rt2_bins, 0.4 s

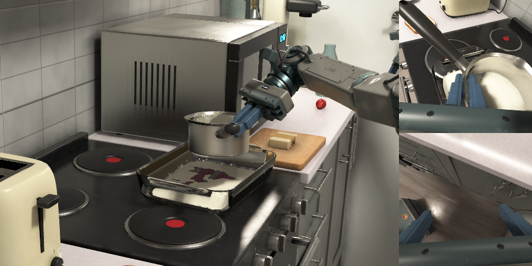R 720 -251 994, 20 38 -90, 86 -52 -3, 110. L 448 714 1070, 6 82 -57, 100 -4 5, 9. Camera -503 1619 1451, 73 -62 -29, -64 -77 4

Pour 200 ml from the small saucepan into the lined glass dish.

0 128 128 128 128 128 128 0 128 127 128 126 125 129 255
